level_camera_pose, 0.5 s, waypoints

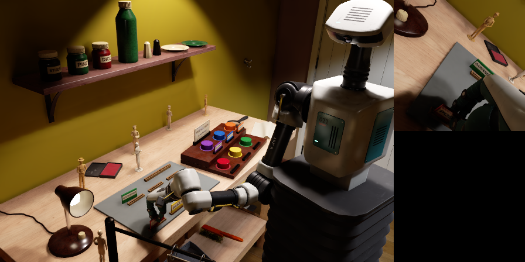R -121 763 937, -5 100 5, -80 -7 59, 0, tips 15 39 124, 24 54 126, 6 54 125, -10 40 63, -21 39 56. Base. Camera 1684, 1 42 91, 100 -2 0
R470691484495600505420493559000t500500500i500500500m500500500r500500500l500500500 B500500500

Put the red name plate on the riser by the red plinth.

R470689484t501509497i499494498m499495498r500501495l500501496
